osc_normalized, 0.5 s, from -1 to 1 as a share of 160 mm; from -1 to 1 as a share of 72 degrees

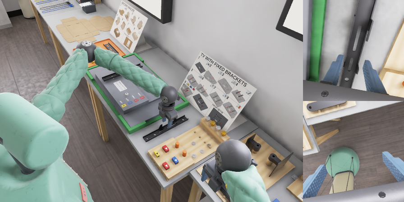R 519 -295 289, 0 0 -100, 0 -100 0, 110. L 686 198 45, 0 0 -100, 1 -100 0, 40. Camera 161 -462 1019, 39 61 -69, 84 -54 0

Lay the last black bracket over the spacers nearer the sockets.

[0.000, -0.001, 0.000, 0.000, 0.000, 0.000, -1.00, -0.001, 0.001, -0.204, 0.000, 0.000, 0.000, 0.28]
